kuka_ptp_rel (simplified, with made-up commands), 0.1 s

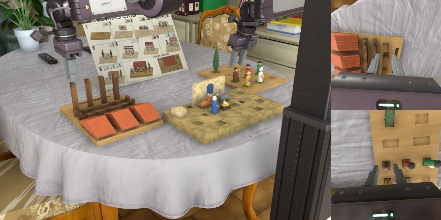R joints -18 -8 9 97 5 -63 -16, 397 -248 861, 27 0 -96, -1 -100 0, 35. L joints 19 4 16 66 15 -85 59, 523 367 907, 0 0 -100, 100 -1 0, 28. Torso joints 945. Base. Camera -487 718 1252, 74 -52 -42, -58 -81 -2

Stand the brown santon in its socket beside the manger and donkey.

R: PTP_REL {A1 0.75, A2 0.00, A3 0.38, A4 -2.20, A5 -0.20, A6 1.21, A7 0.20}
